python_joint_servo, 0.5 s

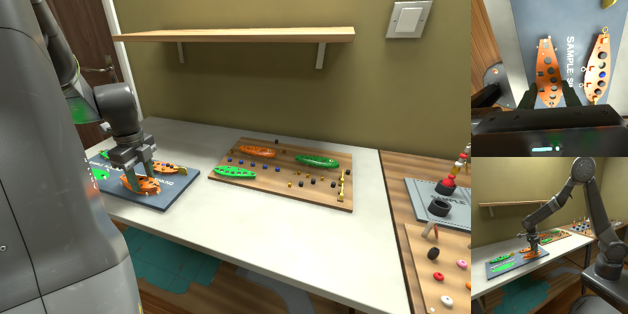R joints -48 34 88 0 58 -41, 429 314 43, 0 -1 -100, 100 -1 0, 47. Torso joints 338. Base. Camera 67 -121 421, 78 34 -53, 38 -93 -3
arm.servo_j([-0.842, 0.599, 1.535, -0.006, 1.010, -0.715])
arm.gripper.move(0.047)
torso.move(0.338)
base.move(0.000, 0.000, 0.000)

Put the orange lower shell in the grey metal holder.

arm.servo_j([-0.842, 0.612, 1.544, -0.006, 0.987, -0.715])
arm.gripper.move(0.043)
